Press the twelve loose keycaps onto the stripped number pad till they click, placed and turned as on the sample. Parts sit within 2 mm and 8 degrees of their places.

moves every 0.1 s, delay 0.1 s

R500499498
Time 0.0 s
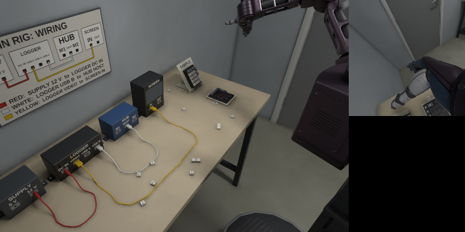C539 R575594531457550575589534529081t513490603i518589604m503590605r489590602l476588586e631547469

R500497498
R500491498e500492500
R500482499e500483500
R499474499e500476500
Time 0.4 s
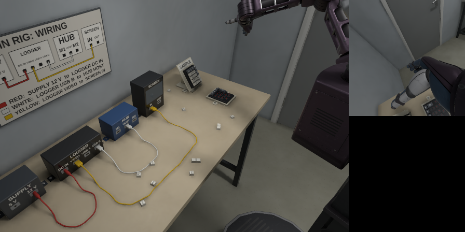C539 R575590531457550575589534529081t513490603i518589604m503590605r489590602l476588586e632544469

R499471498e500475500
R500472498e501475500
R500474498e501476500
R500475499e500476500
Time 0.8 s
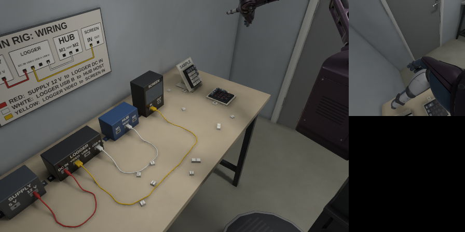C539 R575580531457551575589534529081t513490603i518589604m503590605r489590602l476588586e632535469

R499475499e500476500
R500477498e500477500
R500481498e500479501
R500488498e500485501
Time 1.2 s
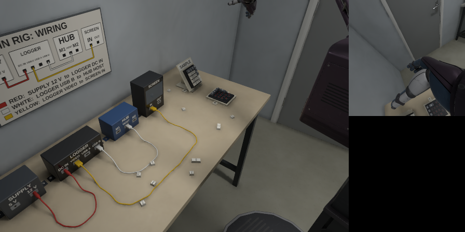C539 R575571531457550575589534529081t513490603i518589604m503590605r489590602l476588586e632526469

hold
hold
hold
hold
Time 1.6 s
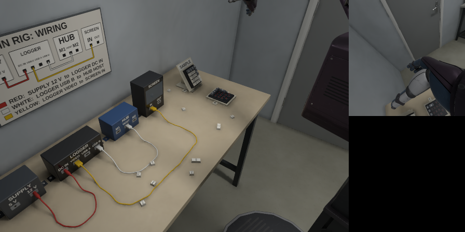C539 R575570531457551575589534529081t513490603i518589604m503590605r489590602l476588586e632524469

hold
B503500505
B510500516
B520500531
R496502502 B528501545
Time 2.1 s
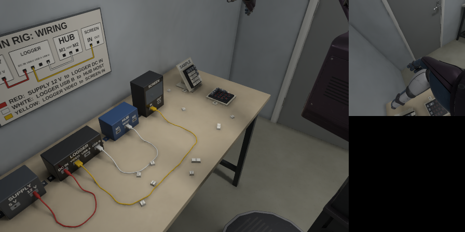C539 R571570530455550574589534531081t513490603i518589604m503590605r489590602l476588586e629524471

B536502557
B542503565
B545503571
B547503575
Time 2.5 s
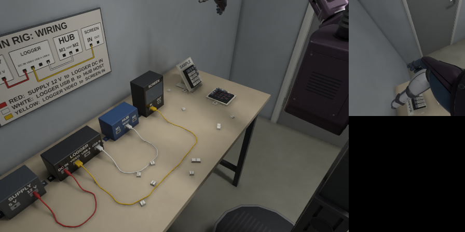C539 R531570531442550564582534547081t513490603i518589604m503590605r489590602l476588586e594524484

B546503574
B544503570
B540502564
B535502555
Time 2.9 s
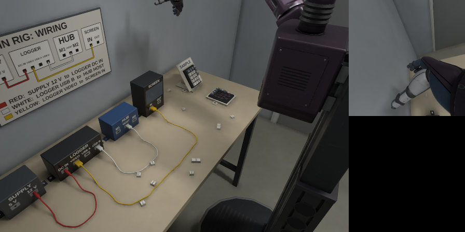C539 R485571522430551551570534563081t513490603i518589604m503590605r489590602l476588586e558524489

B527501544
B519501530
B509500514
hold
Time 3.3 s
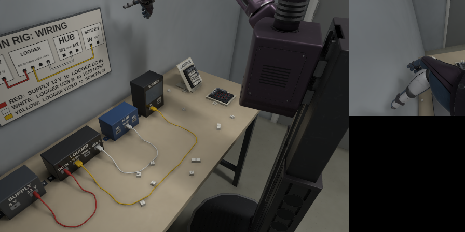C539 R462571513425551543563534570081t513490603i518589604m503590605r489590602l476588586e543524489

hold
hold
hold
hold
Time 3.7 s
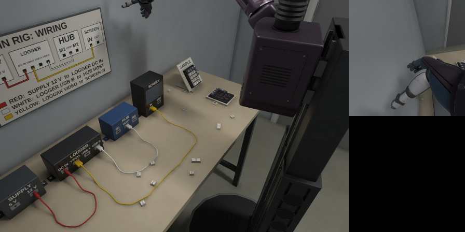C539 R462570513425550542562534571081t513490603i518589604m503590605r489590602l476588586e542524489

hold
hold
hold
Rm500498500
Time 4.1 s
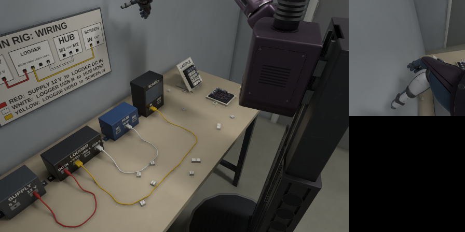C539 R461570513425551542562534571081t513490603i518589604m503590605r489590602l476588586e542524489

Ri498500500m500483498r500489501l500497502
Ri496500500m500460486r500467495l501480506
Ri496500500m501453466r501449473l505453495
Ri497500500m502467462r502457459l506449471
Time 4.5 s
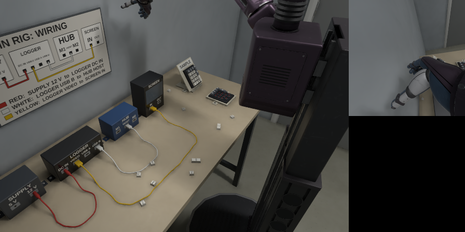C539 R461570513425550542562534571072t513490603i515589604m503559598r489566601l477575591e542524489

Rm502487472r502479460l504468461
Rm501497488r501495481l501491471
Rl500501487
Rr500500498l500501496
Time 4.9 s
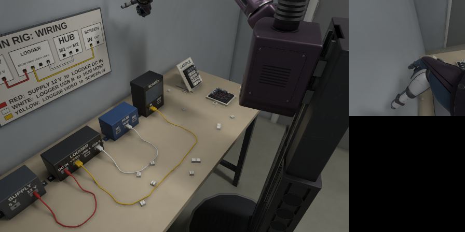C539 R461570513425550542562534571061t513489603i513589604m505537563r492533558l482532553e542524489

R500501498499500500500r500500498l500501498
R498505495496500501500r500501497
R495512489491499503500r500500499
R491519482484498506500r500500499
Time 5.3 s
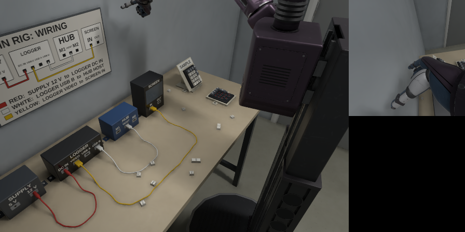C539 R461571512425551541562535570061t513489603i513589604m505536563r492533557l482533550e542524489

R488525475477498509500e499511509
R486530467469499511500e499514511
R484531459462501513500e499518514
R481528452455503515500e499523517
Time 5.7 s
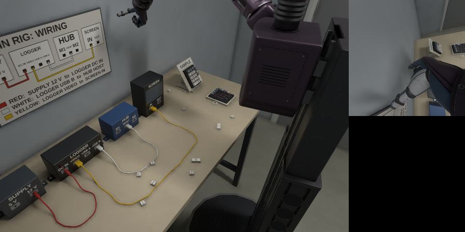C539 R456581503418552525556560557061t513489603i513589604m505536563r492533556l482533550e541529492

R479521447449505517500e500526519
R478511444442509519500e502529520
R477497446436513520500e504534522
R477482453431518520500e506537522
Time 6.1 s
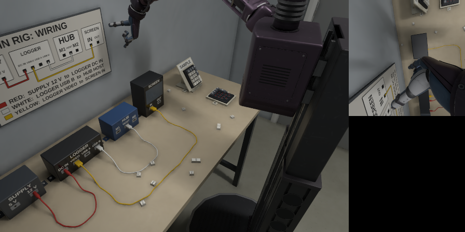C539 R447589481407538498538592492061t513489603i513589604m505536563r492533556l482533550e541541500

R477469465425522519500e508542523
R480460481421524516500e510547522
R484459498420525513500e511552520
R490468510423525509500e510556516
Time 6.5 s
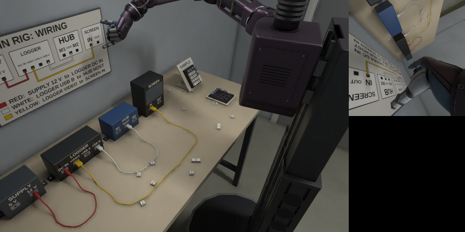C539 R438577469401514502504544410061t513489603i513589604m505536563r492533556l482533550e543557508

R497483516430523505500
R503500518438520501500
R508514519444518497500e514560504
R512525522449517492500e516561500
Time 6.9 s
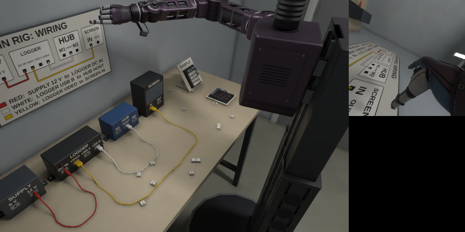C539 R436571475403518517477465409061t513489603i513589604m505536563r492533556l482533550e546572511

R517536526452517488500e520558498
R522545529455517484500e526554497
R528552528459516481500e529549495
R534557524462515478500e532545494
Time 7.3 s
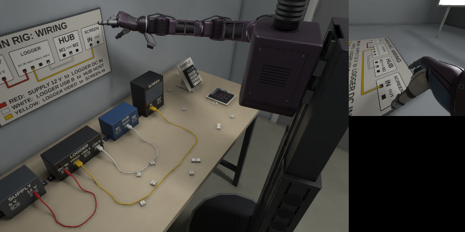C539 R443585485413545518452424456061t513489603i513589604m505536563r492533556l482533550e554593511

R540559519464513476500e535540493
R545558512467510475500e537535492
R549554506470507475500e538529492
R552548500474504476500e537524492
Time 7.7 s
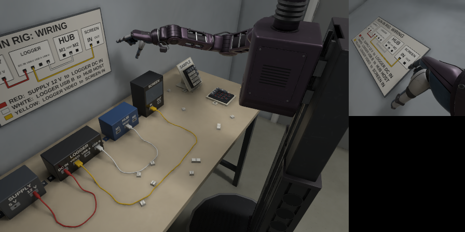C539 R458608493434575502425434503061t513489603i513589604m505536563r492533556l482533550e567609508

R553543496476502477500e537520492
R553536492479499479500e536516492
R552529490481498480500e534512493
R548522488484497482500e531508494
